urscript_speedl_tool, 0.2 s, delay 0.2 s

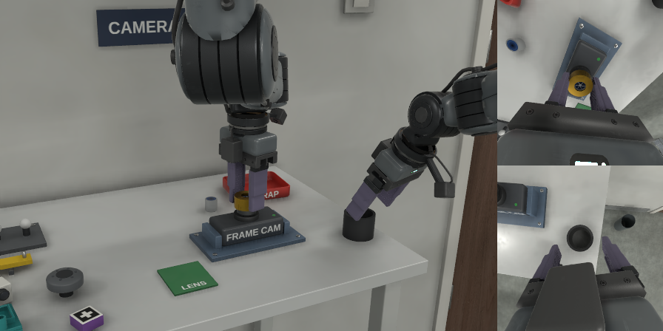R 222 400 951, -34 87 36, 73 0 69, 81. L 4 393 944, 0 100 0, 67 0 -74, 41. Base. Camera 1270, 1 33 94, 100 -2 0

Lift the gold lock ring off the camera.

speedl(in_tool([0.000, 0.000, 0.000, 0.00, 0.00, 0.00]), a=5) # right
rq_move(36) # right
speedl(in_tool([0.000, 0.000, -0.002, 0.02, 0.02, -0.18]), a=5) # left
rq_move(171) # left
set_base([0.000, 0.000, 0.00])
